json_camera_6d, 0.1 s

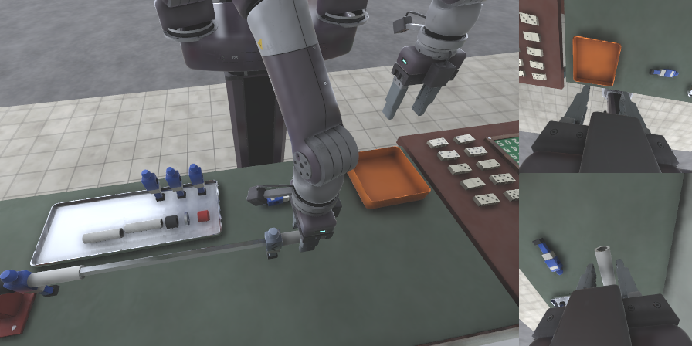R 86 118 494, 2 63 77, 16 76 -63, 39. L 301 -133 530, 2 63 78, -99 14 -9, 56. Base. Camera 1390, -2 -63 -78
{"right": {"position": [0.086, 0.118, 0.494], "rotation": [0.986, -0.139, 0.090, 0.164, 0.761, -0.627], "gripper": 0.039}, "left": {"position": [0.301, -0.133, 0.530], "rotation": [0.160, 0.764, -0.625, -0.987, 0.137, -0.085], "gripper": 0.056}, "base": [0.000, 0.000, 0.000]}

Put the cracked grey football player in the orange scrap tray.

{"right": {"position": [0.085, 0.119, 0.495], "rotation": [0.986, -0.138, 0.090, 0.164, 0.762, -0.627], "gripper": 0.018}, "left": {"position": [0.301, -0.133, 0.530], "rotation": [0.160, 0.764, -0.625, -0.987, 0.137, -0.085], "gripper": 0.056}, "base": [0.000, 0.000, 0.001]}
